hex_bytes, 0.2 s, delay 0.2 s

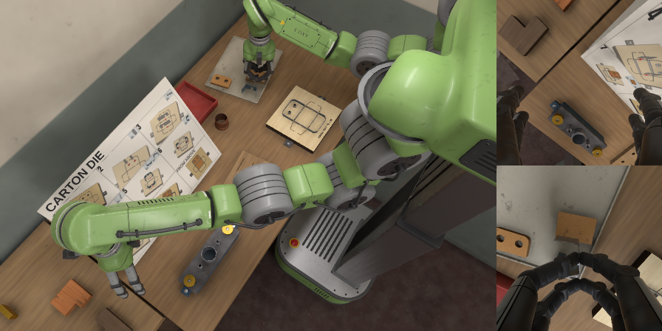R 30 900 748, 0 100 1, 100 0 -1, 0, tips 19 -5 145, 18 6 146, -18 6 145, -18 -4 145. L -264 815 159, 0 100 0, -18 0 98, 126, tips 18 74 147, 18 -74 147, -18 -74 147, -18 74 147. Base. Camera 979, 0 90 43, 100 0 0

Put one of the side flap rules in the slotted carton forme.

7468CC8017FF7F4B97FFF800800800800800800800800800800800800800800800800800800000800800800800800800800800800800800800800800800
